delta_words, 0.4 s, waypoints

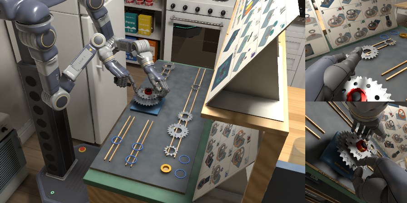R -123 818 1160, -4 98 -21, 91 -6 -41, 0, tips 33 78 94, 29 115 119, 6 40 64, -10 37 59, -22 37 54. L 17 824 1120, -17 85 -49, -88 9 47, 0, tips 64 -96 79, 23 -81 105, 5 -80 111, -13 -78 106, -32 -68 91. Base. Camera 899, 2 61 80, 100 -3 0

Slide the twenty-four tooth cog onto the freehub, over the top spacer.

R left 10 up 2 near 6 tipaway 0t500500501i500503498m500500500r500500501l500500500 L right 10 up 9 near 3 tipaway 0t500500500i500500500m500501500r500500500l500500500 B499500500
